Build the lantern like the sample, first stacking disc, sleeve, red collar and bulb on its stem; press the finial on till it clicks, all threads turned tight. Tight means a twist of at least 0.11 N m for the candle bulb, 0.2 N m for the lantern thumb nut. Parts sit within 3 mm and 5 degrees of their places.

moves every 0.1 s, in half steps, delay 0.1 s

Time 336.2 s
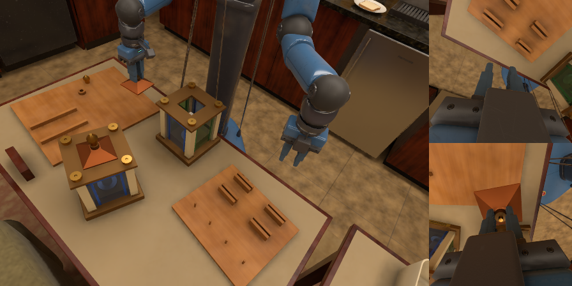C550 R459646438500600495557504582021e476596518 L571638353500600500407500538028e573590432

R580426447489500498500
R584434444491502498500
R587440439495504497500
R588452435500506498500
R591466432504508499500
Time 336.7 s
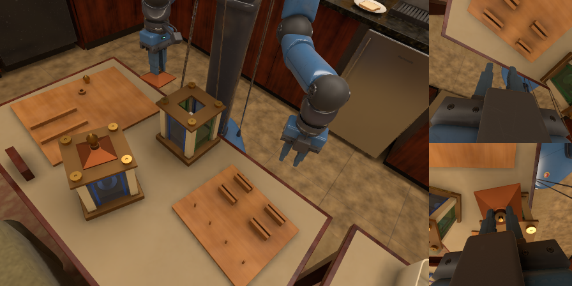C550 R479630424501599489559508581021e474596504 L571638353500600500407500538028e573590432

R593478430510512500500
R587490433512512499500
R570512445510510500500
R547532465506508499500
R525538482504504499500
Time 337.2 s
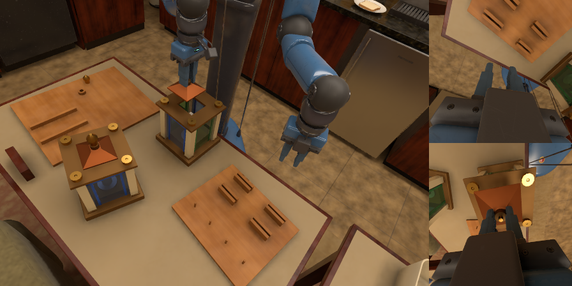C550 R501629408500600499566501575021e481593482 L571638353500600500407500538028e573590432

R507536494
R500522500
hold
hold
hold
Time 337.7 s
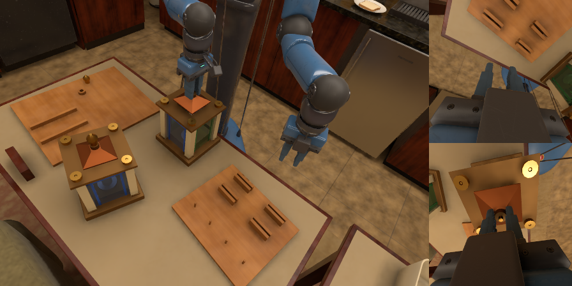C550 R503635406500600500567500574021e481592482 L571638353500600500407500538028e573590432

R500502500
R500506500
R500508500
R500508500
R500508500
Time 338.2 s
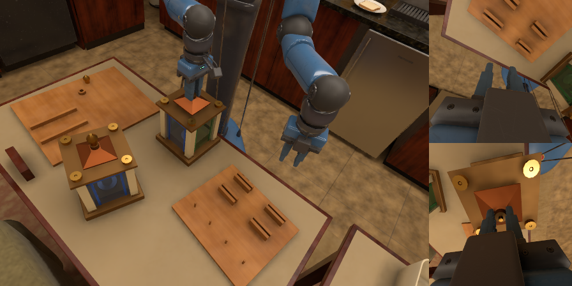C550 R503637406500600500567500574021e481592482 L571638353500600500407500538028e573590432

R500510500
R500508502
hold
hold
hold
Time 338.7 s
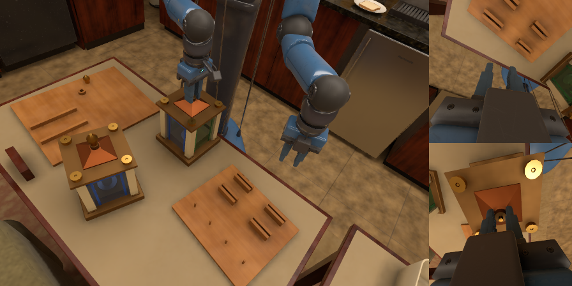C550 R503639406500600500567500574021e481593482 L571638353500600500407500538028e573590432

R500500500500500500521
hold
hold
hold
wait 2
R498492500
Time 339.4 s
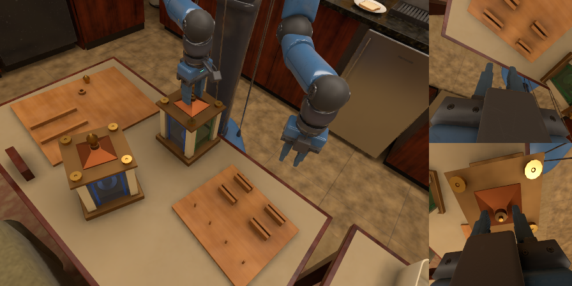C550 R503639406500600500567500574042e481593482 L571638353500600500407500538028e573590432

R498474502
R491456504
R471446509500502500500
R444460517500504500500
R418500527500504500500
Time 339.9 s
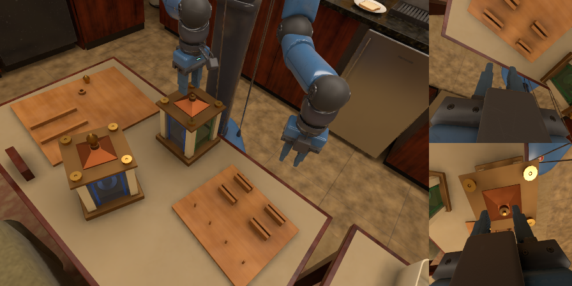C550 R497629408500600499568500573042e479593483 L571638353500600500407500538028e573590432

R400532531500504500500
R396542532500506500500
R399542533500506500500
R399542535500506502500
R399542535500506502500
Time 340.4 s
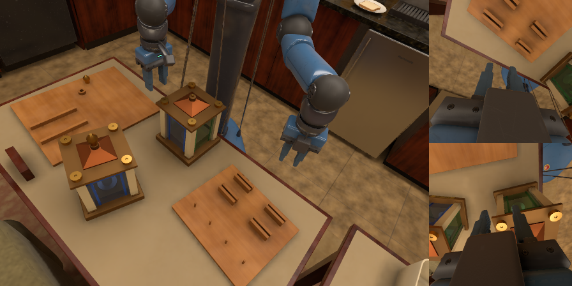C550 R469639417501600499572500570042e473596496 L570638353500600500407500538028e573590432

R400544539500504502500
R401544543500504502503
R404544549500506502500
R405544552500506502500
R409546558500506502500
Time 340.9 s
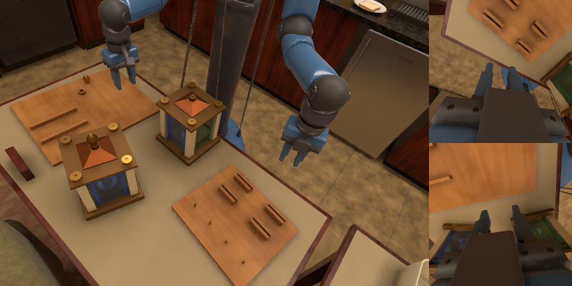C550 R442651429501600500575499566045e472596503 L571638353500600500407500538028e573590432

R411544561500506502500
R414544565500504502500
R417542568500504502500
R420542572500506502500
R420544574500506502500
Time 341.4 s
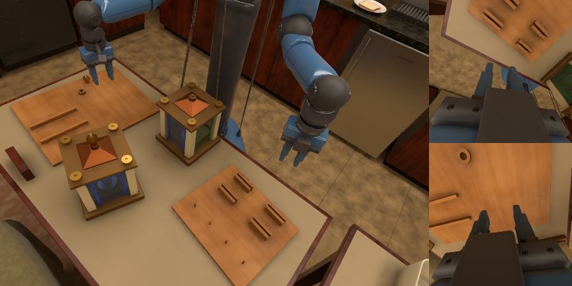C550 R419663448501600500578500562045e473596506 L571638353500600500407500538028e573590432

R421544576500504502500
R422542573500504502500
R427538568500506502500
R438532559
R454524543502502502500
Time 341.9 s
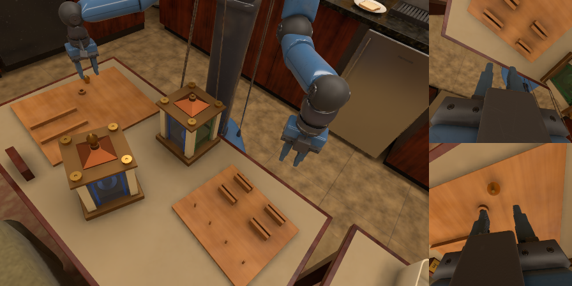C550 R400674466501600499581500558045e468596504 L571638353500600500407500538028e573590432

R473514527502502502500
R486506511
hold
hold
R502516498
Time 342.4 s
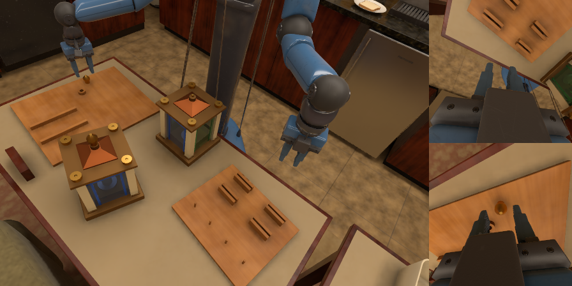C550 R396676470500600500582500558045e465596503 L571638353500600500407500538028e573590432

R503536495
R502540498
R500534500
R500520500
hold
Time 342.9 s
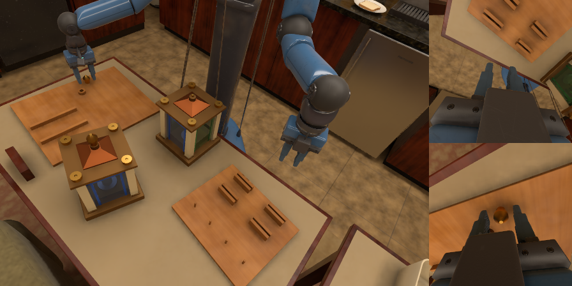C550 R396685470500600500582500558045e463596502 L571638353500600500407500538028e573590432

hold
R500498500500500500460
R500500500500500500460
R500500500500500500460
hold
hold
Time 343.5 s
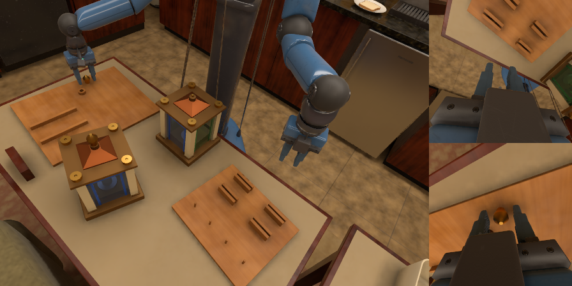C550 R396685469500600500582500558040e463596502 L571638353500600500407500538028e573590432

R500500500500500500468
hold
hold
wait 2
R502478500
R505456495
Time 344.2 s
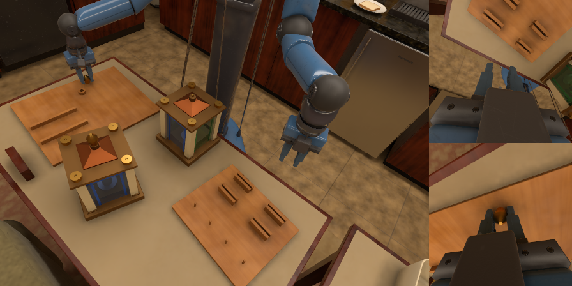C550 R397685469500600500582500558025e463596502 L571638353500600500407500538028e573590432

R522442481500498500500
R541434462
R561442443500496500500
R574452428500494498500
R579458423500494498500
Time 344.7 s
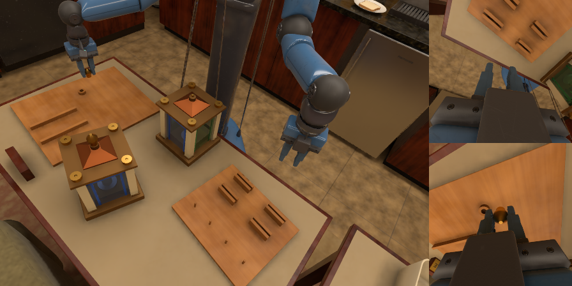C550 R409668457499600500580500560022e471596505 L571638353500600500407500538028e573590432

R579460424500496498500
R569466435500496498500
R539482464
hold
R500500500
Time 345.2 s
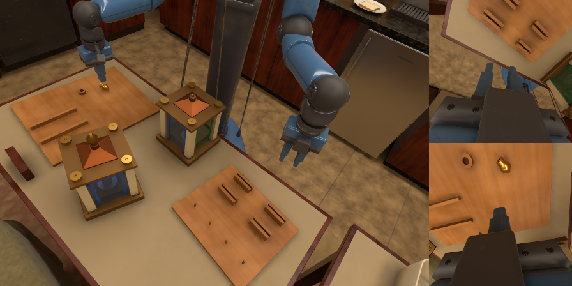C550 R423661444500600501578500562000e473596506 L571638353500600500407500538028e573590432

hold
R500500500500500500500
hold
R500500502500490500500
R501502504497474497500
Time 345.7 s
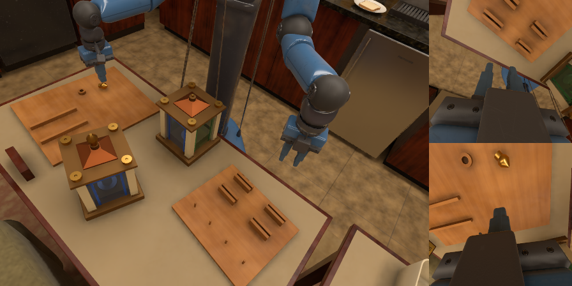C550 R422661445500600501578500563000e473596506 L571638353500600500407500538028e573590432

R499506506494456493510
R498510511492436492508
R499510513493420487510
R499510515494416485500
R500510516496414484503
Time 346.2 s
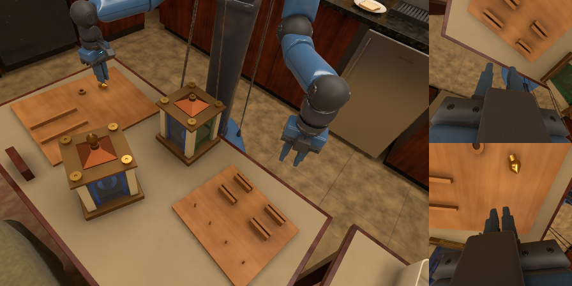C550 R422663447510600497532499595006e472596505 L571638353500600500407500538028e573590432

R500510518499414486500
R500510518501414485511
R498510519505412485500
R497508521507412486504
R497508521509414488500
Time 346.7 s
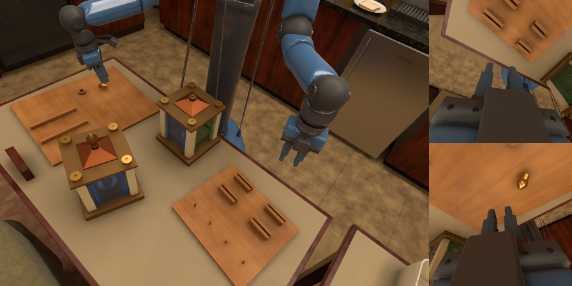C550 R422666452521597512452500588021e466596499 L571638353500600500407500538028e573590432

R494510520512414489504
R492510520512414491500
R490508521513414493504
R490508521515414494500
R488508519516414498504
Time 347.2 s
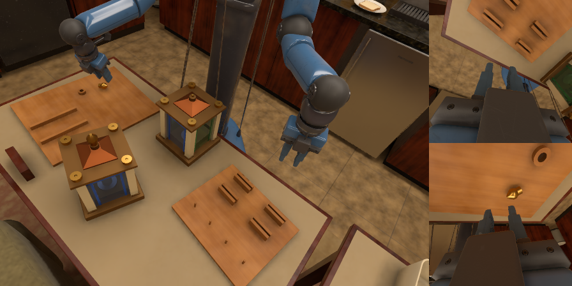C550 R420669458509592537403500525029e464595496 L571638353500600500407500538028e573590432

R486510520515414501500
R486510518515414503504
R485508514515414505500
R486508511514414507504
R486508509510414510500
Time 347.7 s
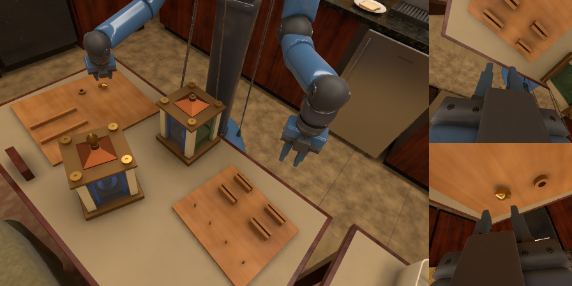C550 R416671462473586544416500446041e472596504 L571638353500600500407500538028e573590432

R485508507509416512504
R487508505507420513500
R491506504507432511500
R494504501504450509500
R496502501501472506500
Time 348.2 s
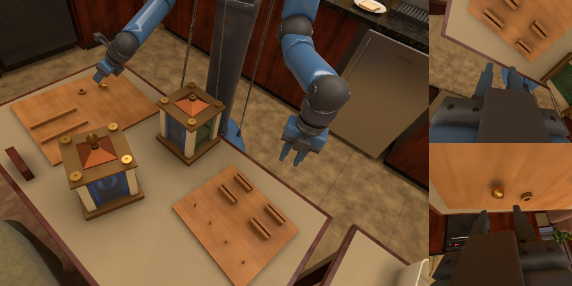C550 R413673464441578518472501404045e480595520 L571638353500600500407500538028e573590432

R498502500498488502500
hold
hold
hold
R502510500500506502500
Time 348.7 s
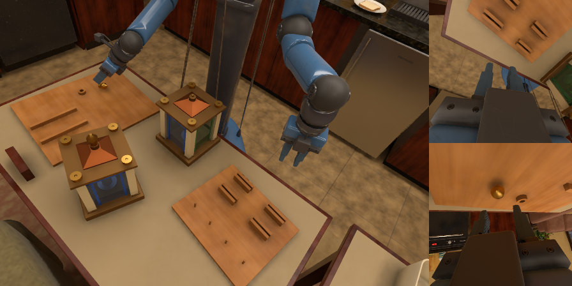C550 R412674464438577512481500402045e481595522 L571638353500600500407500538028e573590432

R502520500501508504500
R500532500500506502500
R500542500
R500538500
R500526500
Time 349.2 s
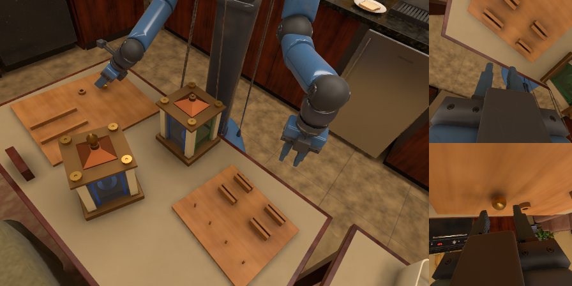C550 R413682463437576515477500403045e478596517 L571638353500600500407500538028e573590432

R502512502
hold
R500500500
R500500500500500500460
R500500500500500500460
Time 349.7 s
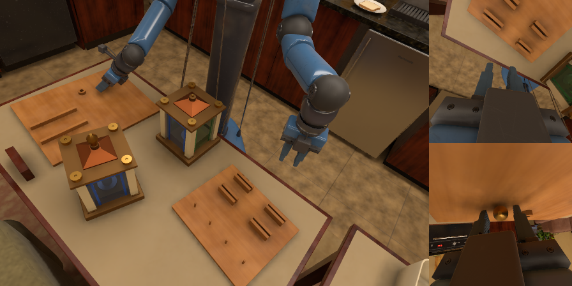C550 R413684464437576515477500403045e478596516 L571638353500600500407500538028e573590432

R500500500500500500460
hold
hold
R500498500500500500469
hold
hold
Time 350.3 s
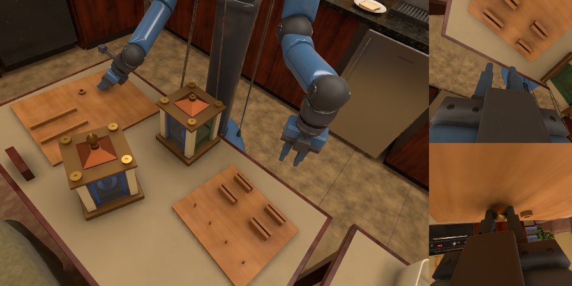C550 R413684464437576515477500403025e478596516 L571638353500600500407500538028e573590432

R500500500
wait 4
R497484497499500494500
R494470491496500484500
R486480483493500463500
R478494474489498441500
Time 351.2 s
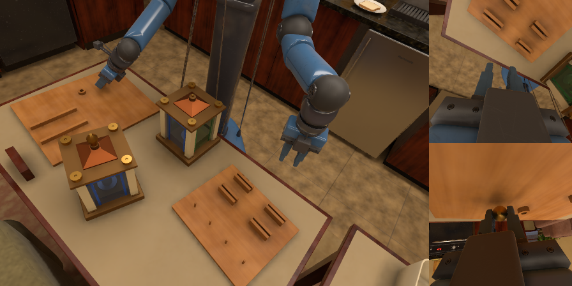C550 R411681461455588512477501403025e479596515 L571638353500600500407500538028e573590432

R483500477484498428500
R498504490482496420500
R516502509481496418500
R528496522483496418500
R533492529484496422500
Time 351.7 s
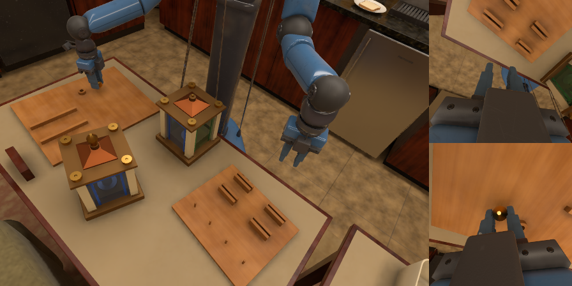C550 R412681461520598497480501402025e465596502 L571638353500600500407500538028e573590432

R531492528486498429500
R521504520491498451500
R511512512496498472500
R505510505
R502504502
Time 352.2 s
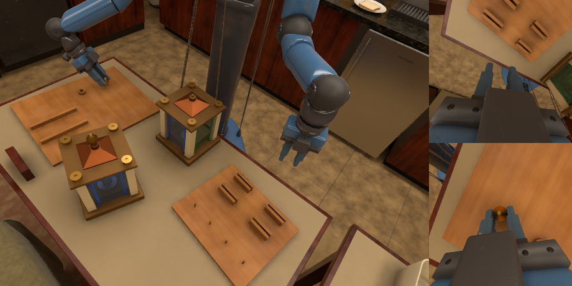C550 R416682466557582490481500402025e447592497 L570638353500600500407500538028e573590432

R502500502500500500500
hold
hold
hold
R500506500500500498500
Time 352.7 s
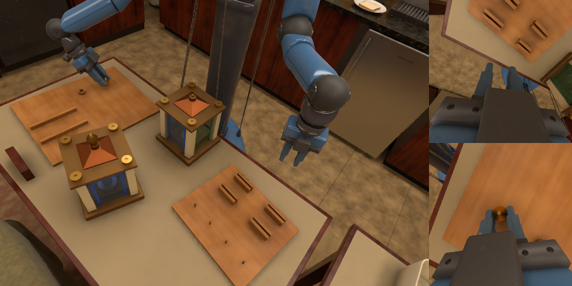C550 R417682466557582490481500402025e447592497 L571638353500600500407500538028e573590432

R500510498499500496500
R500508498499500496500
R500508500
R500508502
hold
